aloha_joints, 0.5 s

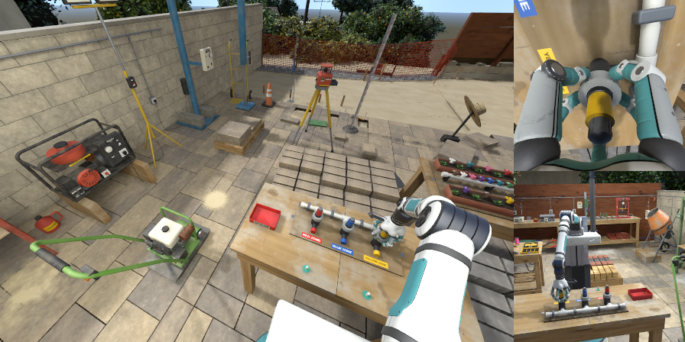R joints 16 68 67 0 45 46, 693 -185 83, 0 0 -100, 46 -89 0, 51, tips 0 -33 146, 33 -10 146, 19 28 146, -20 26 146, -31 -10 146. Torso joints 893. Base. Camera 21 217 982, 67 28 -69, 39 -92 0
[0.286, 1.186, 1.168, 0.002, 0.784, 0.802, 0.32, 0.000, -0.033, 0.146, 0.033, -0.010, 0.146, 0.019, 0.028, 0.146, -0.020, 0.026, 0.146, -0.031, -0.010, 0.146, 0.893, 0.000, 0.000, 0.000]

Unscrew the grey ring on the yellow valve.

[0.286, 1.182, 1.170, 0.001, 0.788, -0.258, 0.23, 0.000, -0.014, 0.137, 0.004, -0.001, 0.131, 0.004, 0.004, 0.132, -0.003, 0.003, 0.131, -0.005, -0.001, 0.131, 0.893, 0.000, 0.000, 0.000]
